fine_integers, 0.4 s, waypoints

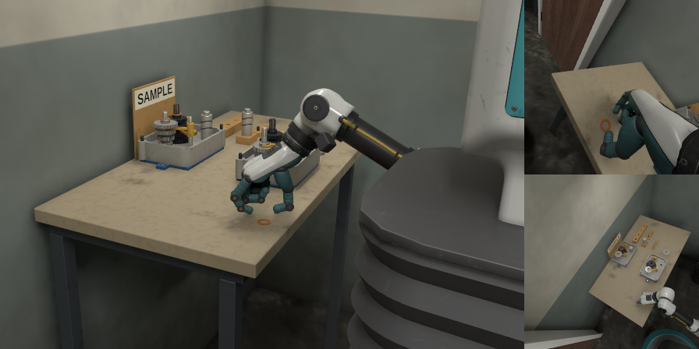R 436 -217 815, 0 0 -100, 82 58 0, 22, tips 17 21 106, 17 72 108, 6 44 74, -9 40 66, -22 39 59. Base. Camera -8 624 1261, 44 -82 -36, -88 -48 4
43594,-21734,81467,14386,27879,3,2184,1659,2130,10613,1683,7249,10771,648,4380,7416,-948,4015,6572,-2150,3886,5930,0,0,0

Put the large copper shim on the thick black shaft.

43607,-21696,79537,14306,28024,-16,2209,1714,2103,10689,1731,7303,10766,649,4387,7384,-956,4041,6525,-2104,3917,5939,-7,11,0
